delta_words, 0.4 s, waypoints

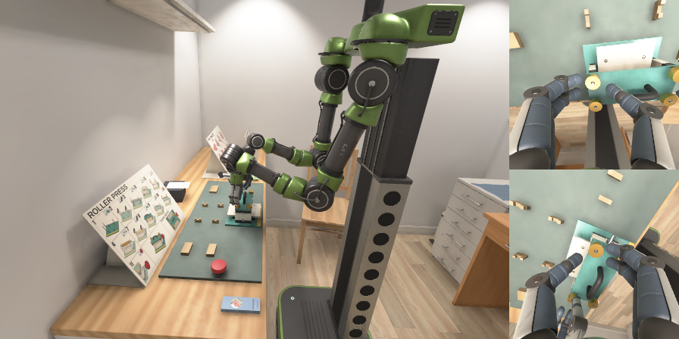R -52 523 1087, -1 100 0, 91 1 43, 33, tips 0 -26 145, 12 25 146, -12 25 147. L -57 523 951, 0 100 0, 24 0 97, 34, tips 0 26 145, 12 -25 146, -12 -26 147. Base. Camera 1510, 1 37 93, 100 -3 0

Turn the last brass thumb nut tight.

R right 7 up 8 ccw 9 close 6t500502500i500498500m500498500 L right 8 up 8 near 1 ccw 10 close 7t500498500i500502500m500503500 B500500500
